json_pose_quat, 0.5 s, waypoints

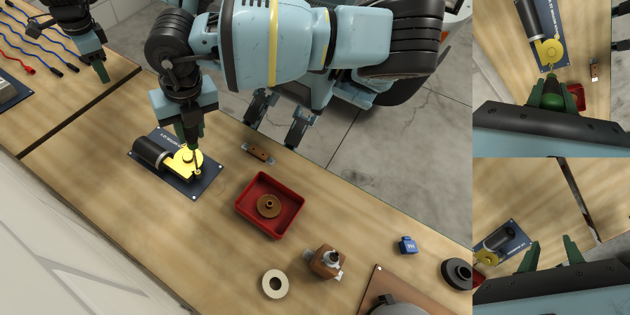R 470 -317 1024, 0 0 -100, -34 -94 0, 46. L 501 15 1054, 1 0 -100, -87 50 -1, 29. Base. Camera 725 272 1494, -45 -28 -85, -57 82 3
{"right": {"position": [0.470, -0.317, 1.024], "rotation": [0.000, 0.985, -0.172, 0.000], "gripper": 0.046}, "left": {"position": [0.501, 0.015, 1.054], "rotation": [0.003, -0.502, 0.865, -0.003], "gripper": 0.029}, "base": [0.000, 0.000, 0.000]}

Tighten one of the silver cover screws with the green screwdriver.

{"left": {"position": [0.502, 0.016, 1.045], "rotation": [0.001, -0.229, 0.973, -0.007], "gripper": 0.000}}
